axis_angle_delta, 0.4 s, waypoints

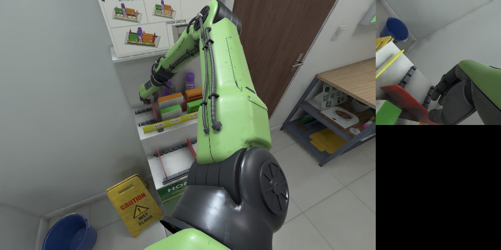R 536 -526 1104, 22 -39 -89, 70 70 -14, 15, tips 15 32 125, 23 62 125, 6 62 125, -10 40 66. Base. Head -62 48. Camera 87 -70 1599, 32 -59 -74, -88 -47 0

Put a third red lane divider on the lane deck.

position: 0.1 0.0 -6.3; rotation: 0.72 -0.60 0.36 0.5; gripper: 1.5; thumb: 0.0 0.0 0.0; index: 0.0 0.0 0.0; middle: 0.0 0.0 0.0; ring: 0.0 0.0 0.0
head: 0.1 0.0
